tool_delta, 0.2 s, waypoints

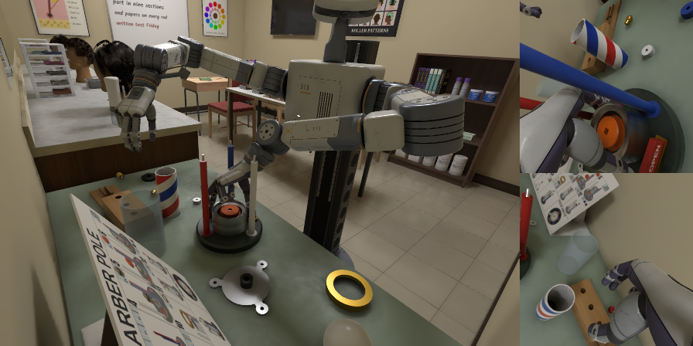R -296 249 675, -1 100 0, -19 0 -98, 62, tips 15 8 124, 24 85 126, 6 85 125, -10 40 66, -21 40 59. L -60 398 597, -1 97 -23, 100 0 -2, 88, tips 14 4 125, 23 -99 126, 7 -98 125, -10 -43 56, -22 -41 51. Base. Camera 470, 2 44 90, 100 -5 0

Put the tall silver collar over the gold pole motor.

R500500500500500500501t500500500i500500500m500500500r500500500l500500499 L500500500500500500485t501484502i499505501m501511500r500501500l500500500
